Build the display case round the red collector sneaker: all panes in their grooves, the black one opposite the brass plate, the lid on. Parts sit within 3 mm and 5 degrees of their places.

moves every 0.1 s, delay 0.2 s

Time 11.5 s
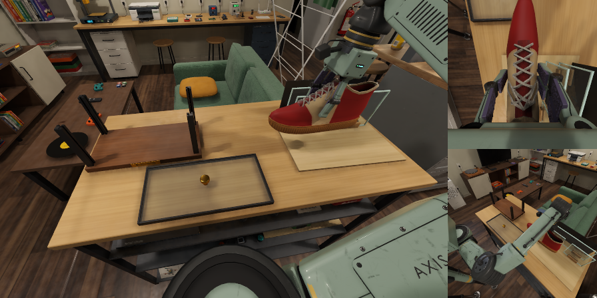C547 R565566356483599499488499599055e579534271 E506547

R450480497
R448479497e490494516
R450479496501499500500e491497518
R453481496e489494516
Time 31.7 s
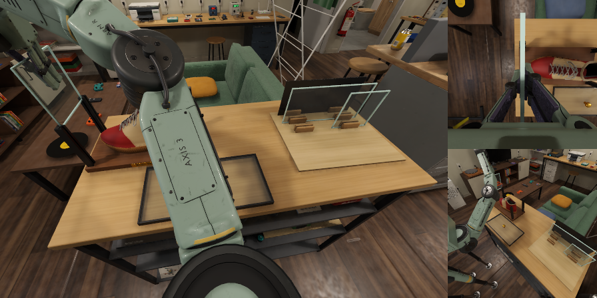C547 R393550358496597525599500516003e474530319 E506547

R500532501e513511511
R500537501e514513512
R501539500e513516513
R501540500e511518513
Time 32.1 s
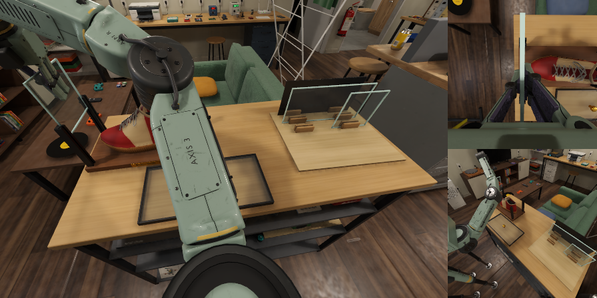C547 R393558358496597525599500516003e477533322 E506547

R500540501e509517511
R500539501e508516510
R500530500e506513507
R500521500e504508504
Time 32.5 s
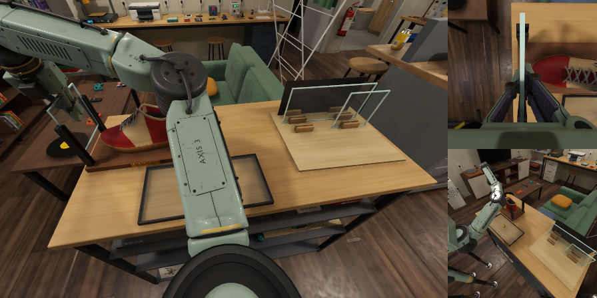C547 R393577358496597525599500516003e482540327 E506547

R500514500e502506503
R500508500
R500504500
hold
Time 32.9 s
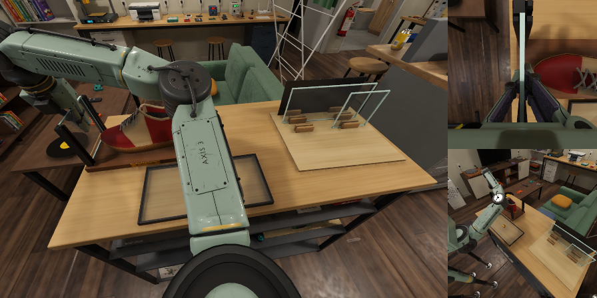C547 R393586358496597525599500516003e484544329 E506547

hold
R500501500500500500514
R500501500500500500508
hold
hold
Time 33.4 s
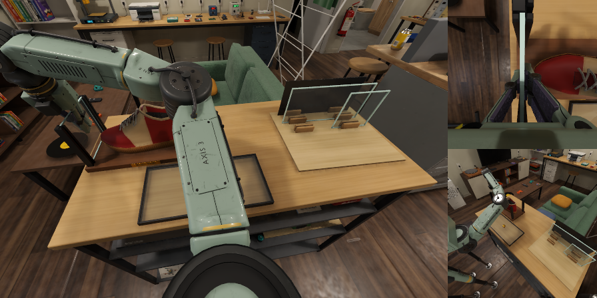C547 R393586358496597525599500516006e484545330 E506547

hold
hold
R500491500
R500481501
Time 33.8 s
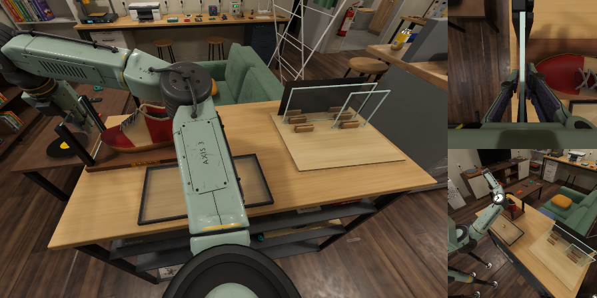C547 R393587358496597525599500516014e484545330 E506547

R500469500
R500462499e493482490
R500458499e491480488
R500459500e490482488
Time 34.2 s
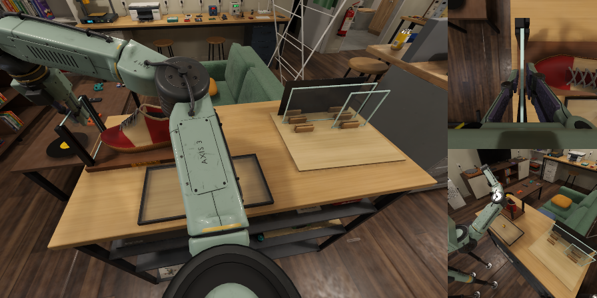C547 R393579359495597525599501516014e482542328 E506547

R500470500e491487491
R500481500e494492493
R500491500e497496496
hold
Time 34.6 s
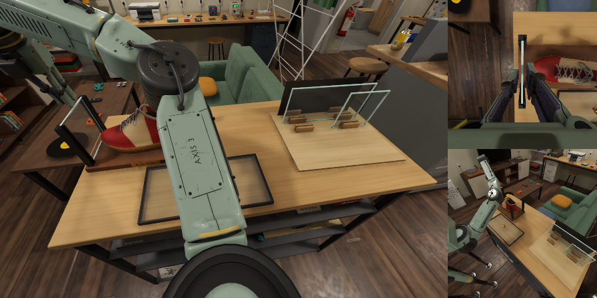C547 R393562358495597525599501516014e479535324 E506547

R500500501
hold
hold
B503496500
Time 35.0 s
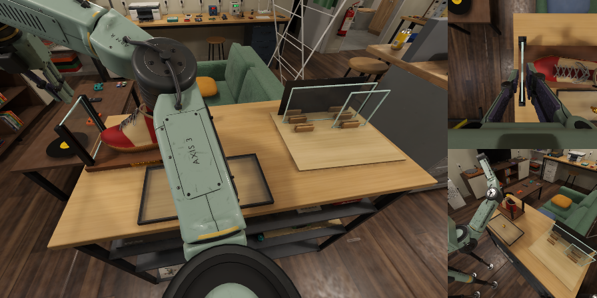C547 R393560358495597525599500516014e478534323 E506547

B508489500
B515480500
B520473500
B524467500
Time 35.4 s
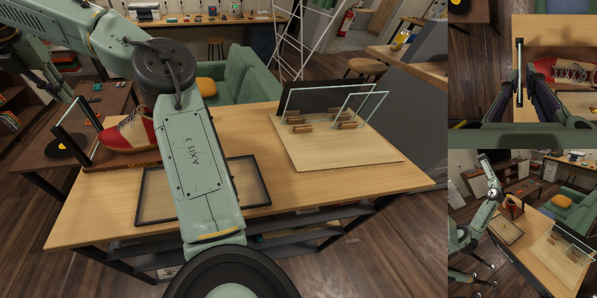C547 R393560358496597525599500516014e478534323 E506547

B527464500
B529462499
R500500500 B529461499
B527464500
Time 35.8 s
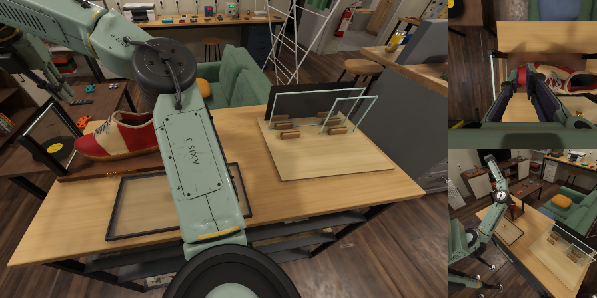C547 R393560359496597525599500516014e476534321 E506547

B525468500
B521473500
B516479500
B510487500
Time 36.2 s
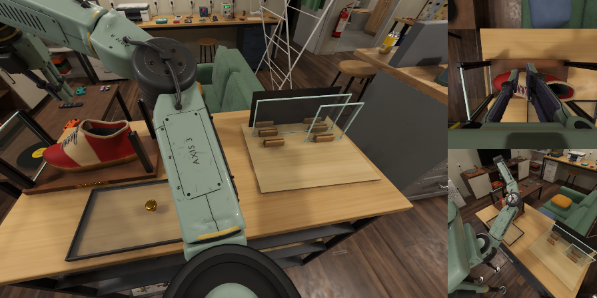C547 R393560358495597525599500516014e476534322 E506547

B504495500
hold
hold
hold
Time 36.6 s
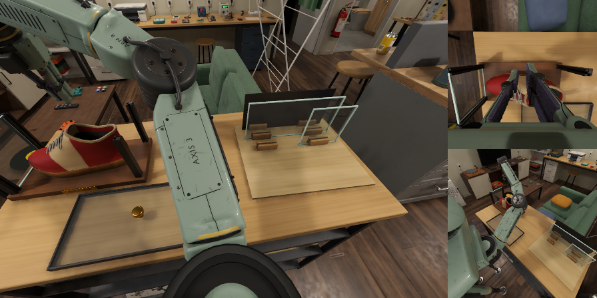C547 R393560358495597525599501516014e478534322 E506547

hold
R512500501500503500500
R525500501500506500505
R539500502500509500500
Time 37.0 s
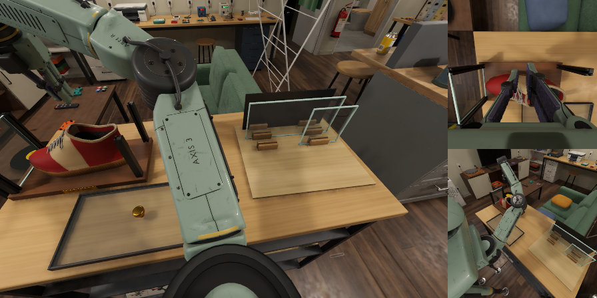C547 R394560358496597525599500516014e478534322 E506547

R549500502500511500500e545493505
R553500502499513500500e549493502
R555499502499513500500e547495500
R555500502499513500500e547498499
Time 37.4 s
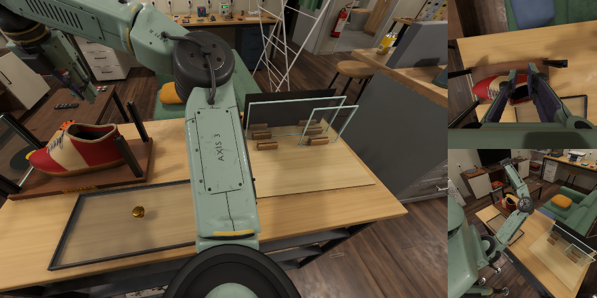C547 R412560359499596527600501502019e493532325 E506547

R556500502499513499500e546498496
R555500502499513499504e544498493
R555500503499514499500e543499491
R555500503499514499500e542500489
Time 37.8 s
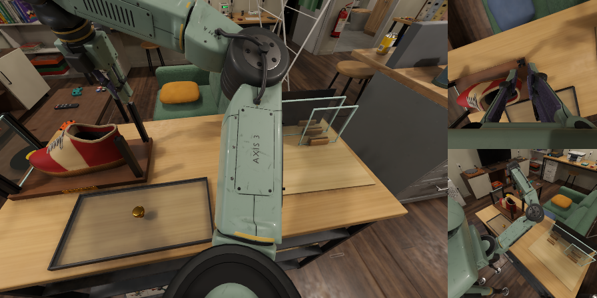C547 R432560360503597526599501485019e513531324 E506547

R555500502500513500500e541501487
R556500502500513500500e541503485
R556500502499513499500e538503483
R555500502499513499500e535502482
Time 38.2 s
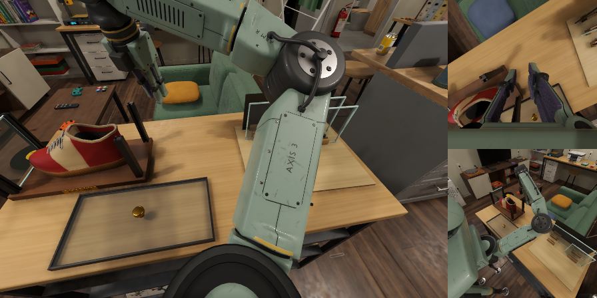C547 R459560361508596525593501463023e532531320 E506547

R553500502499513499505e534503481
R554499502499513500500e532504480
R555500503500513500504e531505479
R554500503500513499500e529505479
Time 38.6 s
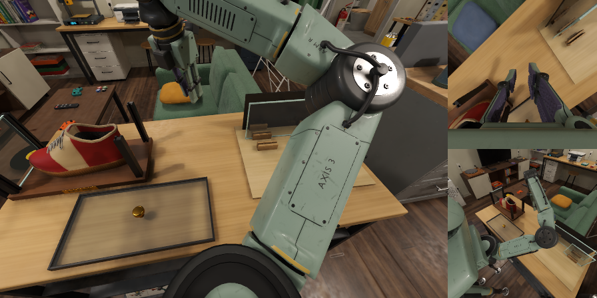C547 R482560361513597522584501446025e548532312 E506547

R554500502500514499500e526504479
R555500502500514499500e525504477
R555500502499513500500e522505478
R554500502499513500505e520505478
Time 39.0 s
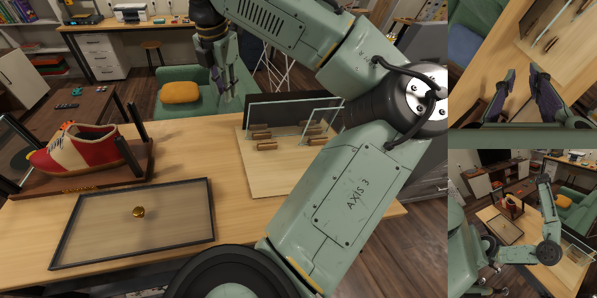C547 R506560362517597519572501430027e561535302 E506547

R555500502500513499503e518505479
R554500502500513499500e516504480
R554500502500513499500e514504481
R554500502500513499500e512503483
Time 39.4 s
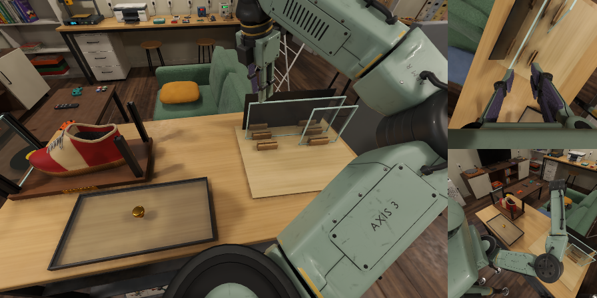C547 R530560363521597515557500418031e570537293 E506547

R554500502500513499503e510503484
R553500502500513500500e508502487
R554500502500513500504e507502488
R555501502500513499500e506502491
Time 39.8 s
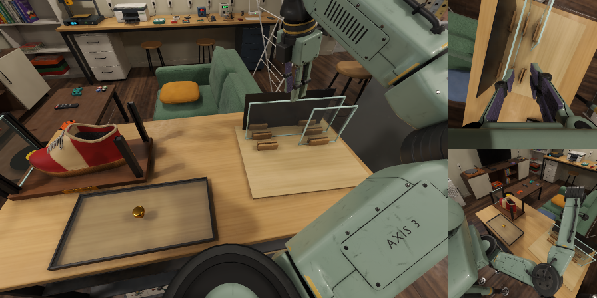C547 R553560364523597510540500409031e576538285 E506547

R553502502501512499500e504501494
R550506502501512499500
R547510502500511499500
R533514502500508499505
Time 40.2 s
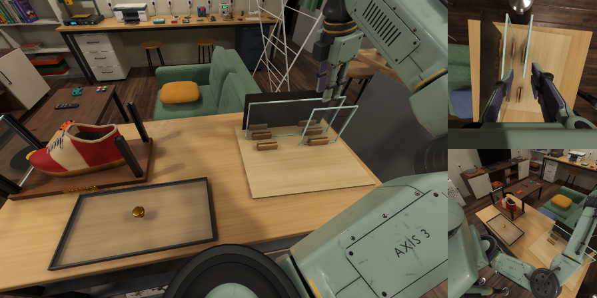C547 R573561364524597506525500403034e578540281 E506547

R517515502500504499500
R506510501
R502504500500501499497
hold
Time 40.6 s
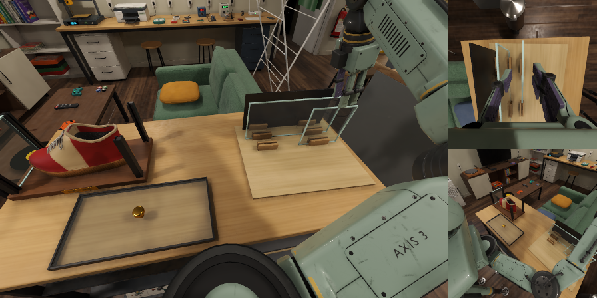C547 R588566365525597503512500401039e580543281 E506547

hold
hold
hold
hold
hold
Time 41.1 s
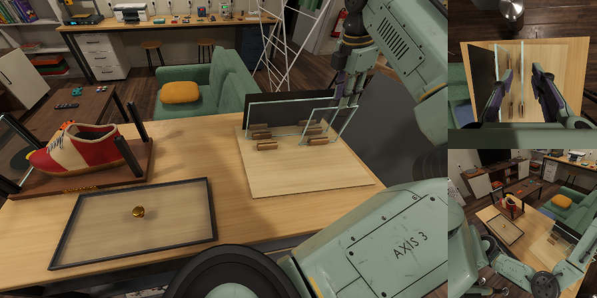C547 R588567365526597503512500401036e580544281 E506547

R499509500501499500503
R499519500501499500487e506507493
R499531500e506504490
R500536500500500501477e506505490
R500535500e506509493
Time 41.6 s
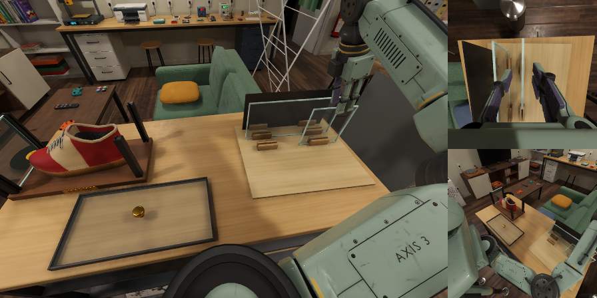C547 R588571365526596504513501401038e582545279 E506547

R500531500
R500522500500500500500
R500515499
R500508500
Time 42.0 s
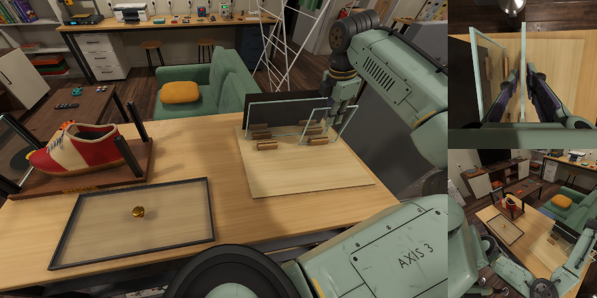C547 R588587365525597504513500401016e584549276 E506547

hold
hold
R499500500500500500484
hold
R500500500
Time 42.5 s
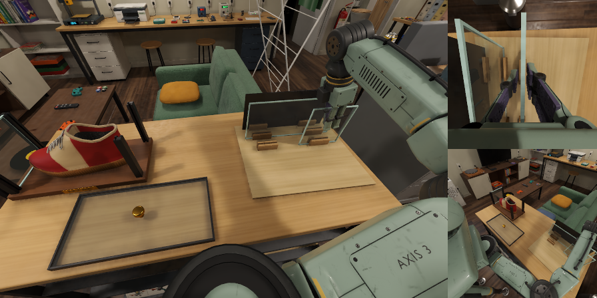C547 R588590365526597504513500401016e585551276 E506547

hold
hold
hold
hold
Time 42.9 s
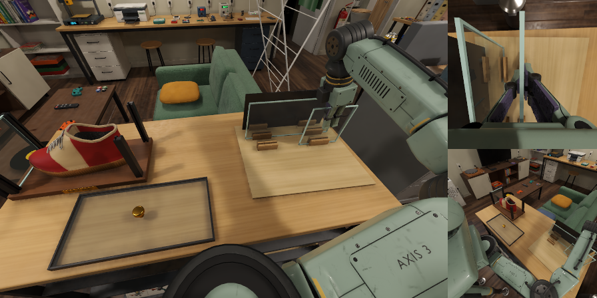C547 R588590365526597504513500401004e585551276 E506547

hold
hold
hold
R500488500
R499474499
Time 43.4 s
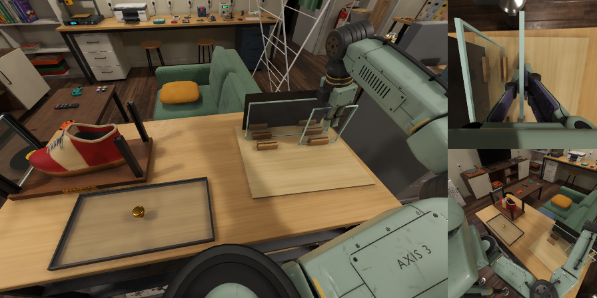C547 R588590365526597504513500401003e585551276 E506547

R495460498500499500500e492479502
R489453497500497500500e490476501
R475457492500492500500e491478498
R462467488500488500500e495484493
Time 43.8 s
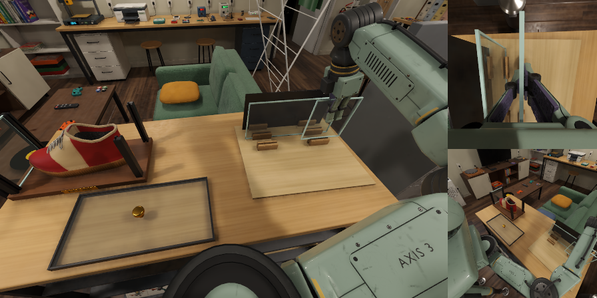C547 R587580365525597504513501401003e583547276 E506547

R454477485500486500500e497488492
R451482484499485500500e498491494
R449484483499484500500e497492496
R450485484499484501500e497493499
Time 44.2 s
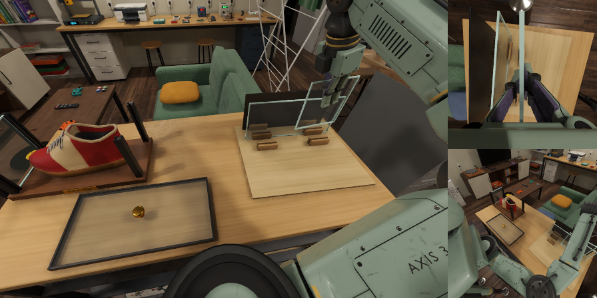C547 R573565360525597508528501404003e581539274 E506547

R450485484500484501500e496493502
R449484484500484501500e494492504
R449484483499484501500e492491507
R448484483499484500500e490490510
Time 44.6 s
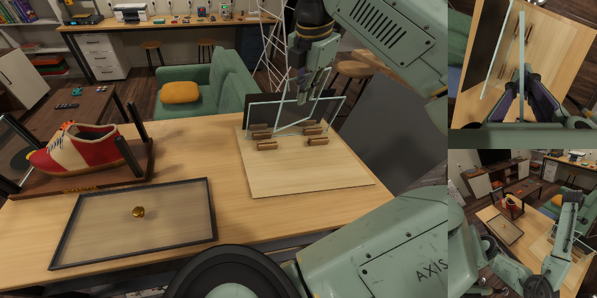C547 R551558353522596514550501414003e579535273 E506547

R450485484500485500500e489489511
R448485484500484501500e487489513
R449484484499484501500e486488514
R453485485499485501500e485488514
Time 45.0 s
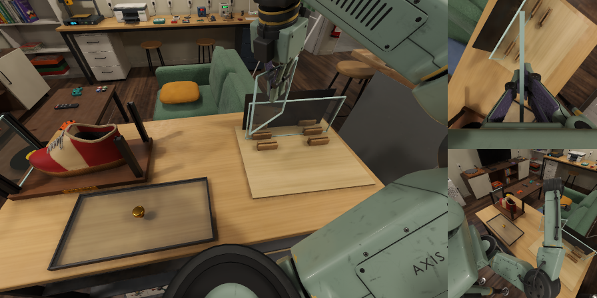C547 R529551346519596519569500428003e575531277 E506547

R462488488500488501500
R474492492500492500500
R487496496
hold
